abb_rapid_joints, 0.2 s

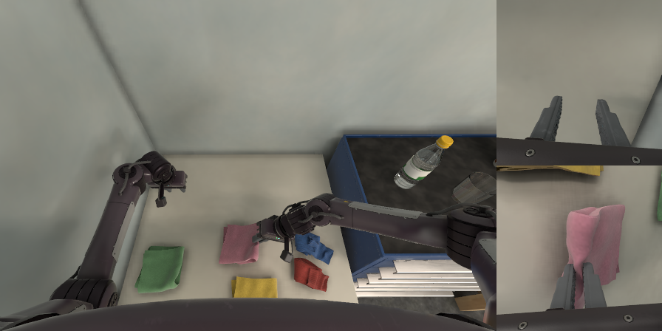R joints 45 37 -94 85 -32 -4 121, 378 -32 863, 1 55 -84, -1 84 55, 9. L joints 13 13 -2 75 -42 -70 41, 545 258 911, 21 0 -98, 1 100 0, 39. Torso joints 941. Base. Head 0 54. Camera 129 0 1641, 58 0 -82, 0 -100 0
T_ROB_R: MoveAbsJ [44.5,36.6,-94.2,84.6,-31.5,-4.5,121.2], vmax, fine, tool0;
T_ROB_R: g_MoveTo 9.3;
T_ROB_L: MoveAbsJ [13.2,13.0,-1.8,74.5,-41.7,-70.3,41.3], vmax, fine, tool0;
T_ROB_L: g_MoveTo 39.4;
Set_torso [940.7];
Set_base [0.0,0.0,0.0];
Set_head [0.0,54.4];

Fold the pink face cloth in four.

T_ROB_R: MoveAbsJ [44.1,37.2,-94.8,82.8,-32.1,-5.2,119.9], vmax, fine, tool0;
T_ROB_R: g_MoveTo 6.3;
Set_base [0.1,0.0,0.0];
